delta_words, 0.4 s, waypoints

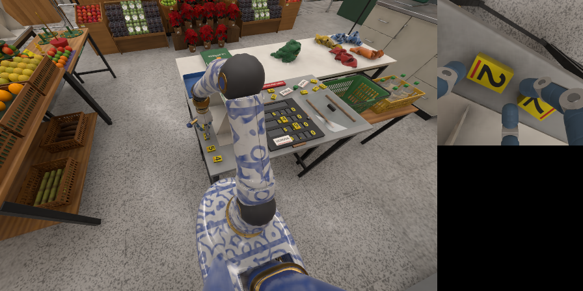R -75 630 520, 1 100 2, -30 -2 95, 47, tips 0 -57 147, 17 10 147, -17 10 147. Base. Camera 670, 0 84 55, 100 0 0

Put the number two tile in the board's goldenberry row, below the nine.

R left 1 down 9 near 3 tipaway 0 open 1t500500500i500500500m500501500 B500500500
